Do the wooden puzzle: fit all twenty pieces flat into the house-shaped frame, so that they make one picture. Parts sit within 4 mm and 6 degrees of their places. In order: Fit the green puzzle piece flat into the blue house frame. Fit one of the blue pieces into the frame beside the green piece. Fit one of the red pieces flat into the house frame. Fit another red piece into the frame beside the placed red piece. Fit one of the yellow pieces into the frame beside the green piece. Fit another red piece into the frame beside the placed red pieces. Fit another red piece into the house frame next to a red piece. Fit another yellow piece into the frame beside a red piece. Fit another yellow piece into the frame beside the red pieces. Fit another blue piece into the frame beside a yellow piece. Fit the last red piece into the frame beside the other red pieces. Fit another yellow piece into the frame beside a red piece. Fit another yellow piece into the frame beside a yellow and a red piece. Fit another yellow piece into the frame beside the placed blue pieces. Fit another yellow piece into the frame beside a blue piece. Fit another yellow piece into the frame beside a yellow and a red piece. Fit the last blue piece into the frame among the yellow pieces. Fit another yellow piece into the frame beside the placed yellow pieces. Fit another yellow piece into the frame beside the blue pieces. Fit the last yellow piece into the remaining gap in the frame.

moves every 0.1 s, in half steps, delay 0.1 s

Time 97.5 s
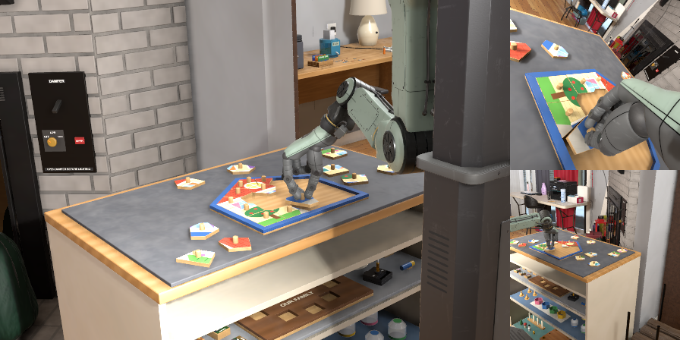C518 R524636634500600500407500536003t520546649i531568650m508567650r487549575e569583543

R504500500500514500500
R504502498
R502504499
R500508500
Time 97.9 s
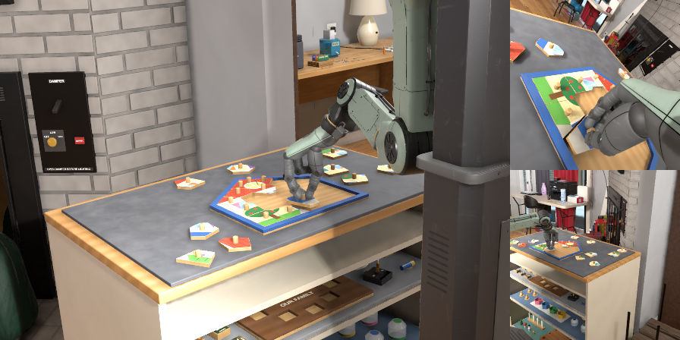C518 R525636634500600500409500541003t520546649i531568650m508567650r487549575e569583541

R498510501
R499508498
R501506497
R503506497
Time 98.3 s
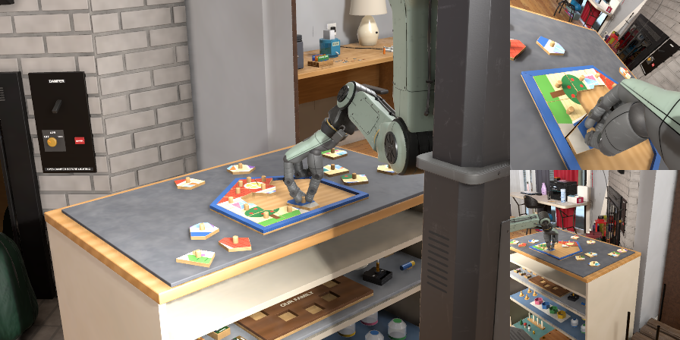C518 R525638634500600500409500541003t520546649i531568650m508567650r487549575e569583541

R501504497
Rm500498499
hold
hold
